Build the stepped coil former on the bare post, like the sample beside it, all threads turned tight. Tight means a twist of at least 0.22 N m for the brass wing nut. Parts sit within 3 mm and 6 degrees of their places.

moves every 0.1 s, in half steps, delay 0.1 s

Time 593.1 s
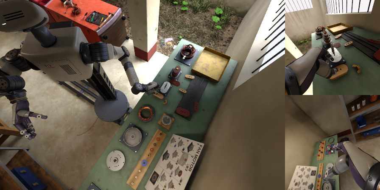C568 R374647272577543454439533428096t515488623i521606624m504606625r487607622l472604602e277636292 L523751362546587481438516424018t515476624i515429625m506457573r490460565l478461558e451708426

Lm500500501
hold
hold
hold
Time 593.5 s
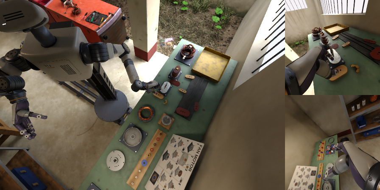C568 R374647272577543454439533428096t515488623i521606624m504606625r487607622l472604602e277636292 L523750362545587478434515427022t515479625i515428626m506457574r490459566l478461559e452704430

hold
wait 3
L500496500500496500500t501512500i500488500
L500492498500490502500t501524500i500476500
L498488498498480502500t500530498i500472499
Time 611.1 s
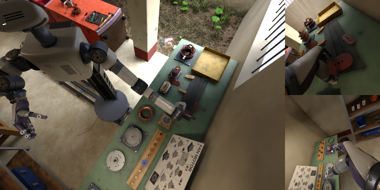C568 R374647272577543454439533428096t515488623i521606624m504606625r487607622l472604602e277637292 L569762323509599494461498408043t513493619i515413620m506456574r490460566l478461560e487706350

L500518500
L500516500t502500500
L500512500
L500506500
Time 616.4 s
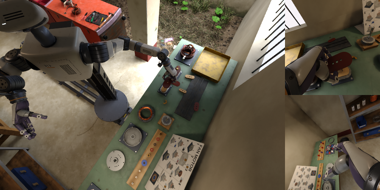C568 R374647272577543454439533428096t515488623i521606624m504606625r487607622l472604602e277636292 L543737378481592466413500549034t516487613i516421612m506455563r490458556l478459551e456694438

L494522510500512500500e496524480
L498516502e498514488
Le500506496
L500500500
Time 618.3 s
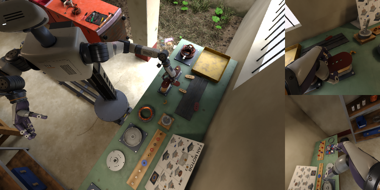C568 R374647272577543454439533428096t515488623i521606624m504606625r487607622l472604602e277637292 L542742379481594472416499554034t516487613i516421612m506455563r490458556l478459551e455697435

L500514500
L500514500
L500510500
L500506500
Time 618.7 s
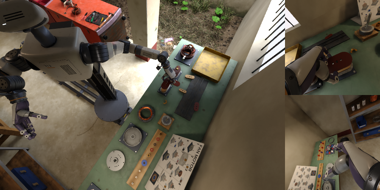C568 R374647272577543454439533428096t515488623i521606624m504606625r487607622l472604602e277637292 L543744379483596476416498554034t516487613i516421612m506455563r490458556l478459551e455697435

hold
hold
L500500500
hold
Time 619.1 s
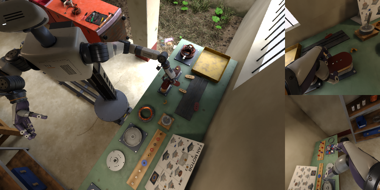C568 R374647272577543454439533428096t515488623i521606624m504606625r487607622l472604602e277637292 L543745379483596476416498554034t516487613i516421612m506455563r490458556l478459551e455698435

hold
L500504500
L500508500
L500518500
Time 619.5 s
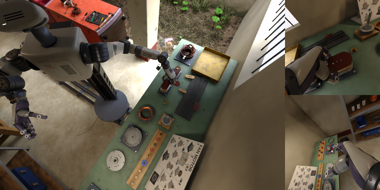C568 R374647272577543454439533428096t515488623i521606624m504606625r487607622l472604602e277637292 L543745379483596476416498554034t516487613i516421612m506455563r490458556l478459551e455698435

L500528500
L500538500
L500542500
L500542500
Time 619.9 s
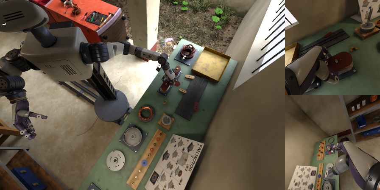C568 R374647272577543454439533428096t515488623i521606624m504606625r487607622l472604602e277637292 L543750379483596476416498554034t516487613i516421612m506455563r490458556l478459551e455699433

L500536500
L498526500
L498516502
L500506500
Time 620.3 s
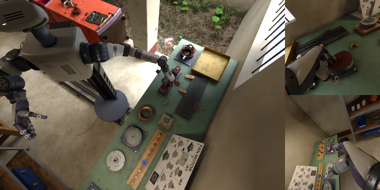C568 R374647272577543454439533428096t515488623i521606624m504606625r487607622l472604602e277637292 L542757379483596476416498554034t516487613i516421612m506455563r490458556l478459551e455702431

hold
hold
Lt501484497i501514496
L500498500t500499500i500501500
L500494500t500501502i500498504
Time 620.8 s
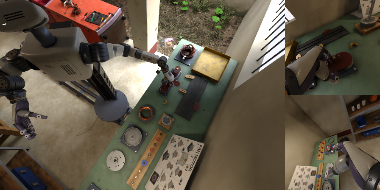C568 R374647272577543454439533428096t515488623i521606624m504606625r487607622l472604602e277637292 L542758379483596476416498554035t516488613i516421612m506455563r490458556l478459551e455702431

L500492500t500504507i501497507
L500484500t500507511i501492513m500501503r500501502l500501502
L502474500500498500500t494519508i501477508m500500506r501503503l500501504
L504458502500490500500t499520503i500480504m500500506r500501506l500501503
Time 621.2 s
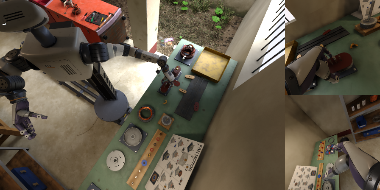C568 R374647272577543454439533428096t515488623i521606624m504606625r487607622l472604602e277637292 L542756379483596476416498553045t516494622i516412623m506456564r490458557l478459552e455701432

L506448504500482500500t501513500i499487499m500500506r500501504l501501505
L512446508502472500500t503506498m500501505r500500503l501501504
L522450512502466500500t501502499m500501505r500500502l501501504
L530456516502460500500r500500502
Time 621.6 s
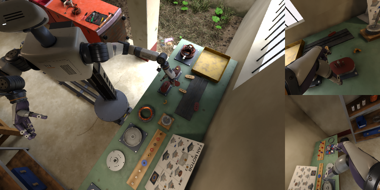C568 R374647272577543454439533428096t515488623i521606624m504606625r487607622l472604602e277637292 L544746380486596475409498542071t516512623i515395624m506456572r490460562l479461558e454699434

L538464518500460500500r500500502
L542470520500460500500r500500502l500500501
L546476520500460500500r500500502
L548480522502458500500
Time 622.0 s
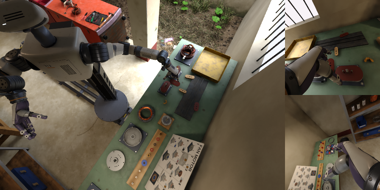C568 R374647272577543454439533428096t515488623i521606624m504606625r487607622l472604602e277637292 L552740383493596472401498517071t515512623i515395624m506457574r490460565l479461559e454700433

L548486522502458500500
L550490524502460500500
L550492524502460500500
L550494526502460500500
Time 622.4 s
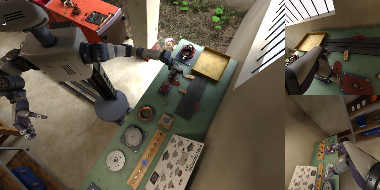C568 R374647272577543454439533428096t515488623i521606624m504606625r487607622l472604602e277637292 L561737388500596472401497490071t515512623i515395624m506457574r490460566l479461560e459702429

L550496524502460500500
L550500524502460500500
L552502522502460500500
L552506522502458500500
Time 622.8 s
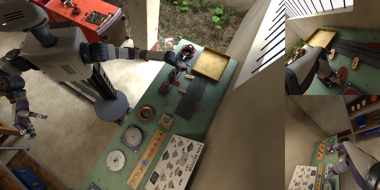C568 R374647272577543454439533428096t515488623i521606624m504606625r487607622l472604602e277637292 L571736393507596474407497464071t515512623i515395624m506457574r490460566l479461560e466704423

L550508524502458500500
L550512522502460500500
L550512522502460500500
L550516522502460500500
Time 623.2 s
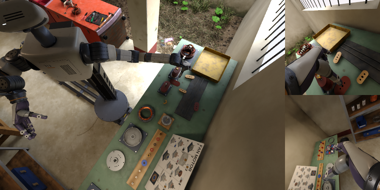C568 R374647272577543454439533428096t515488623i521606624m504606625r487607622l472604602e277637292 L582738398514596478422497438071t515512623i515395624m506457574r490460566l479461560e476705414

L548520522502460500500
L546526520502460500500
L544530518500458500500
L538534516500458502500
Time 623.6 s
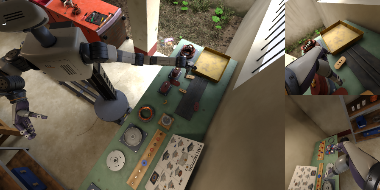C568 R374647272577543454439533428096t515488623i521606624m504606625r487607622l472604602e277637292 L590742401519597482438498421071t515512623i515395624m506457574r490460566l479461560e483704408

L534540514500460502500
L526544510502464500500
L518548508502468500500
L510540504502476500500
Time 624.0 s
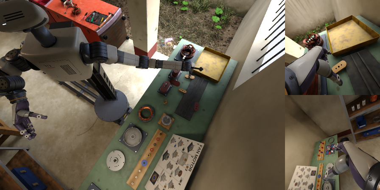C568 R374647272577543454439533428096t515488623i521606624m504606625r487607622l472604602e277637292 L597751404522597488462497407071t515512623i515395624m506457574r490460566l479461560e493700396

L504530502500484500500
L502516500
hold
hold
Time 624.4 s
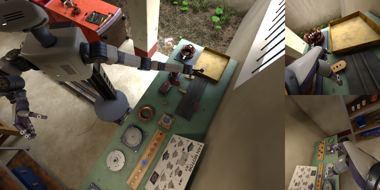C568 R374647272577543454439533428096t515488623i521606624m504606625r487607622l472604602e277637292 L598755405523597490469497405071t515512623i515395624m506457574r490460566l479461560e495699393

hold
Lm500500501
Li502499500m500499511r500501505l501500501
Li504499500m499488532r499498527l501503513
Li505499500m498459547r497472551l499491538
Li504500500m498445539r497440549l493459547
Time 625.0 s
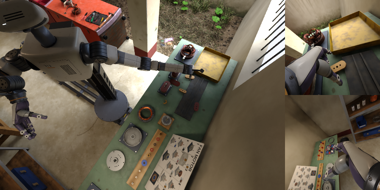C568 R374647272577543454439533428096t515488623i521606624m504606625r487607622l472604602e277637292 L598755405523597490469497405072t515512623i517394624m506456587r490462574l479462563e496699393

Lm499454518r499441529l491437530
Lm500475502r500464507l494448508
Lm500487499r500485498l499473495
Lr500491498l501489495
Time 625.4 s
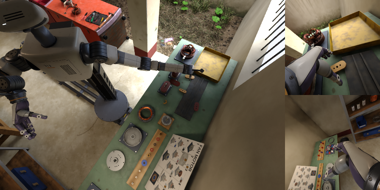C568 R374647272577543454439533428096t515488623i521606624m504606625r487607622l472604602e277637292 L598755405523597490469497405096t515512623i521398625m504401625r488402623l471407608e496699393

Ll500493496
hold
Ll500498499
hold
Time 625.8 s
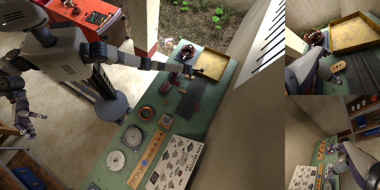C568 R374647272577543454439533428096t515488623i521606624m504606625r487607622l472604602e277637292 L598755405523597490469497405096t515512623i521398626m504394625r488394621l472397603e496699393

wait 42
Lt500492502i500502500m500506500r500506500l500503502
L500502500t500482502i500510500m500513501r500513500l500509505
L500504500m500513501r500513500
L500506500t500488500i500506499m500512500r500513500l500509504
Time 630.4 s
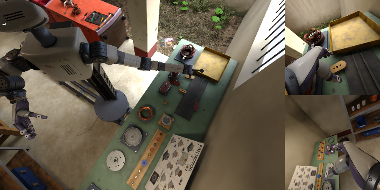C568 R374647272577543454439533428096t515488623i521606624m504606625r487607622l472604602e277637292 L598755405523597490469497405082t515501625i521405627m504402625r488403621l472401605e496699393

L500506500t500490500i500507499m500511500r500513500l501509503
L500508500t500495500i500511500m500512500r500512500l501509502
L500508500t500494500i500511500m500505500r500505500l500508501
L500508500i500504500m500505500r500504500l500506500
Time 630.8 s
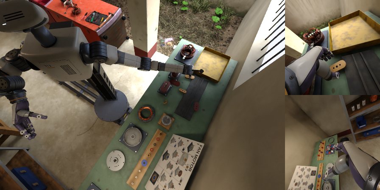C568 R374647272577543454439533428096t515488623i521606624m504606625r487607622l472604602e277637292 L598757405523597490469497405057t515489625i521418626m504418626r488418621l473414609e496699393

L500506500i500503500m500503500l500504500
L500508498m500502500
L500508498t500489499i500508499m500504499
L502508500t500496500i500502500m500502500
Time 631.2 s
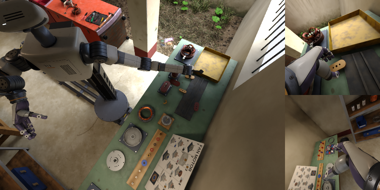C568 R374647272577543454439533428096t515488623i521606624m504606625r487607622l472604602e277637292 L598758405523597490469497405052t515487625i521420626m504420626r488420621l473418609e496699392

L502506500t500501500i500499500m500501500
L500506500m500499500
L500508500
L500508500
